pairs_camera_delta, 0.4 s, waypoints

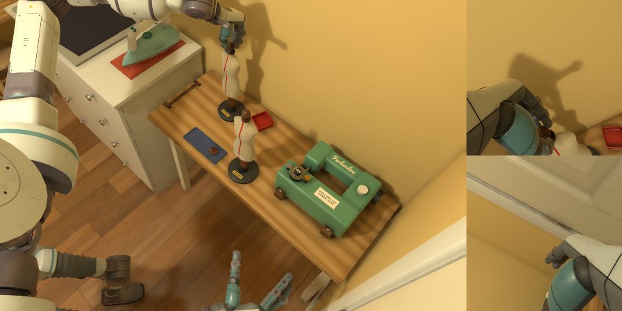R 73 291 887, 41 -83 37, 91 35 -22, 119, tips 21 -14 152, 30 130 154, 6 130 155. L -7 -381 1187, -1 53 85, -62 67 -42, 17, tips 22 -39 153, 33 -75 154, 9 -79 154. Base. Camera 1930, 0 -53 -85

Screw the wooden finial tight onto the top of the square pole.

R: position x=+1 y=+0 z=+0 rotation rx=+0.0 ry=+0.0 rz=+0.1 thumb thumb_x=+0 thumb_y=+0 thumb_z=+0 | L: position x=-1 y=+0 z=+2 rotation rx=-0.4 ry=+18.3 rz=+29.0 grip=-14 thumb thumb_x=+0 thumb_y=-8 thumb_z=-2 index index_x=-1 index_y=+3 index_z=-1 middle middle_x=+0 middle_y=+4 middle_z=-1 | base forward=+1 left=+0 turn_left=+0.0
